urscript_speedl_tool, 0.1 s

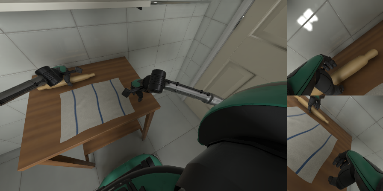R -2 424 319, 0 100 -1, -48 1 88, 36, tips 15 22 124, 21 72 125, 4 73 125, -12 73 122, -28 75 109. L -412 450 443, -15 96 25, 46 29 -84, 60, tips 15 -9 124, 21 -84 126, 4 -84 125, -12 -85 122, -27 -87 110. Base. Camera 476, 6 79 61, 100 -8 0

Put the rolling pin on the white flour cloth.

speedl(in_tool([0.000, 0.000, 0.000, 0.00, 0.00, 0.00]), a=5) # right
rq_move(160) # right
set_thumb([0.000, 0.000, 0.000]) # right
set_index([0.000, 0.000, 0.000]) # right
set_middle([0.000, 0.000, 0.000]) # right
set_ring([0.000, 0.000, 0.000]) # right
set_little([0.000, 0.000, 0.000]) # right
speedl(in_tool([0.000, 0.000, 0.000, 0.00, 0.00, 0.00]), a=5) # left
rq_move(153) # left
set_thumb([0.000, 0.000, 0.000]) # left
set_index([0.000, 0.020, 0.000]) # left
set_middle([0.000, 0.023, 0.000]) # left
set_ring([0.000, 0.023, 0.000]) # left
set_little([0.001, 0.011, -0.008]) # left
set_base([0.000, 0.000, 0.00])
